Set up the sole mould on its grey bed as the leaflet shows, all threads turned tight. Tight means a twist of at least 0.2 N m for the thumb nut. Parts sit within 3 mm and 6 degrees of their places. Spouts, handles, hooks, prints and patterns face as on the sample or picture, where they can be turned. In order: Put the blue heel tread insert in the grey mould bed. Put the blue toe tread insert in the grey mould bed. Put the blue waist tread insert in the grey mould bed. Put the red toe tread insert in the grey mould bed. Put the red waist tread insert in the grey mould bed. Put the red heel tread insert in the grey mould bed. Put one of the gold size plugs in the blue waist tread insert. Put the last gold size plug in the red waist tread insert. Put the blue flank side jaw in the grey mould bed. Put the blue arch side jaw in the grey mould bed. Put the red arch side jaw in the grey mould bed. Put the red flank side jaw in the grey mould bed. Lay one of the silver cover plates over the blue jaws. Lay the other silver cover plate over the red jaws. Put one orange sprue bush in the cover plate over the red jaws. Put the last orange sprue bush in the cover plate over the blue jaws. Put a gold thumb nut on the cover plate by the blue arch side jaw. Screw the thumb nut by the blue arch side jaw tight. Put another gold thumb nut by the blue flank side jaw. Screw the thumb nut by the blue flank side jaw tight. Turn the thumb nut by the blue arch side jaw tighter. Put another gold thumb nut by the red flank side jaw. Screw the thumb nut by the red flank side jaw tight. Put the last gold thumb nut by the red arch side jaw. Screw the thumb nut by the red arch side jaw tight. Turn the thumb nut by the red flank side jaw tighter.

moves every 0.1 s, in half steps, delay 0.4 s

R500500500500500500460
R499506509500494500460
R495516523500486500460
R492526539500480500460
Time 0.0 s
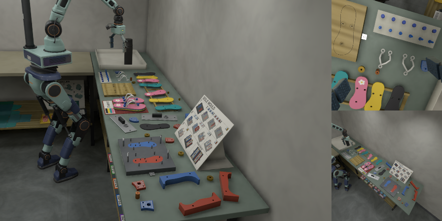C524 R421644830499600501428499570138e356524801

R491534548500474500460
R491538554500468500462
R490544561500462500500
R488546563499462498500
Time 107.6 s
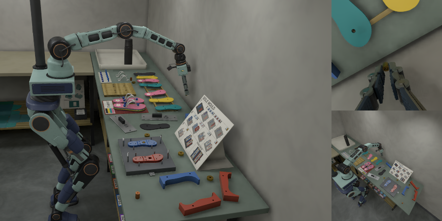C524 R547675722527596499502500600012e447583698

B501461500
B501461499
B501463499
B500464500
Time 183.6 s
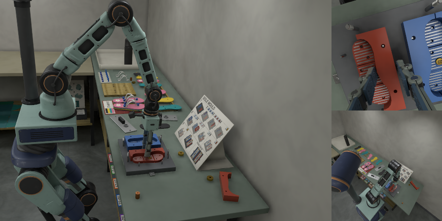C524 R491689563495600500473499596045e460539554

R500446500500502500500
R502442499500504500500
R504458499500512500500
R505478496503524501500
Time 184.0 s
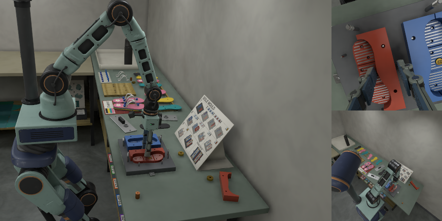C524 R491687563495600500473499596043e459538554

R509494495503534501500
R514498493502542499500
R519496489501550497500
R530492483501554497500
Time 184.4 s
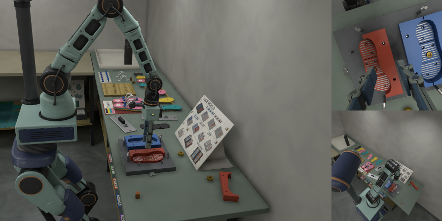C524 R492676563495600500477499597043e451531553

R541490473501556497500
R548490466501556497500
R555488457501554497500
R562484446501554497500
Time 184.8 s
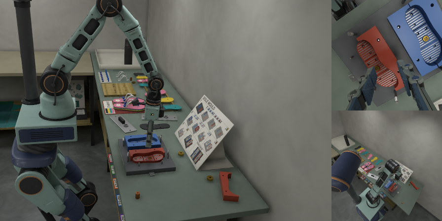C524 R494675561496600503508497600043e451531552

R570482435501556497500
R570482429499552496500
R570480422499548496500
R568480421499546496500
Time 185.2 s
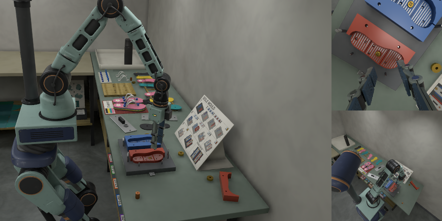C524 R505673554499600505548496587043e453532551

R568482421499542496500
R570482422499540498500
R577480429499538498500
R585480434499538496500
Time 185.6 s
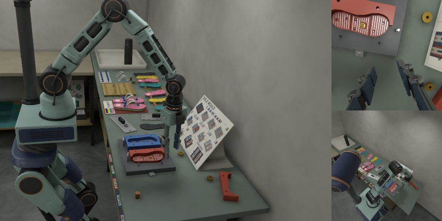C524 R520668538503600505579495561043e458536548

R590480454499534496500
R599480469499534496500
R601482492497530497500
R598486508497526497500
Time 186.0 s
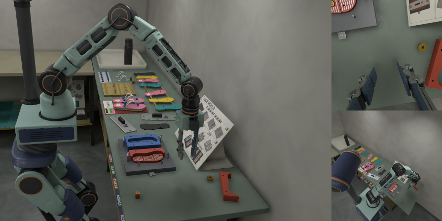C524 R536664521505600504594494534043e466543544

R587492518499520496500
R571502520499516496500
R553522517499512496500
R539548514
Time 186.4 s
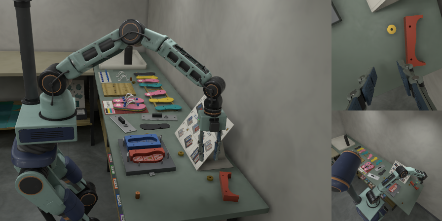C524 R556660514506600501599494509043e476557542

R524564507501504497500
R511566502
R505556502
R503540501
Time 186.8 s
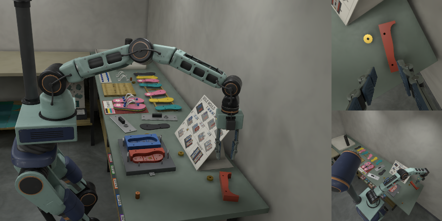C524 R572661518507600499600493496043e484573542

R501522502
R500508500
hold
R500500500
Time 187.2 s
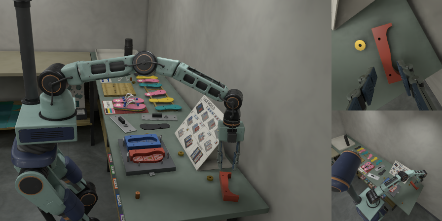C524 R575674519507600500600493494043e488583541

hold
R501512502499500498500
R501528504499498496500
R503542503499498496500
